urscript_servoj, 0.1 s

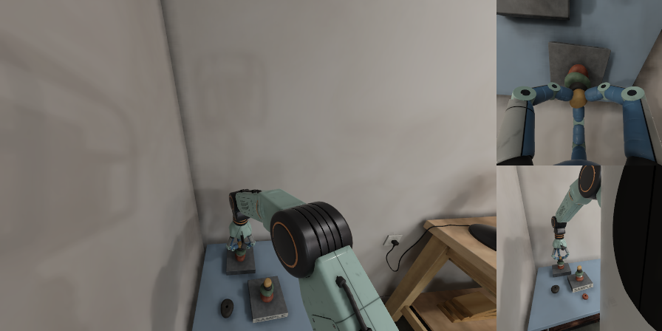R joints -23 43 71 -2 56 -47, 560 247 903, 3 4 -100, 33 94 5, 19, tips 0 -18 131, 15 9 131, -15 8 132. Torso joints 256. Base. Camera 65 210 1535, 90 0 -44, 0 -100 0
servoj([-0.3948, 0.7523, 1.2318, -0.0383, 0.9714, -0.8272])
rq_move(220)
set_thumb([0.000, -0.018, 0.131])
set_index([0.015, 0.009, 0.131])
set_middle([-0.015, 0.008, 0.132])
set_torso([0.256])
set_base([0.000, 0.000, 0.0000])

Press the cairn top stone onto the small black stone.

servoj([-0.3938, 0.7538, 1.2270, -0.0366, 0.9738, -0.8292])
rq_move(213)
set_thumb([0.000, -0.021, 0.131])
set_index([0.018, 0.011, 0.131])
set_middle([-0.018, 0.009, 0.132])
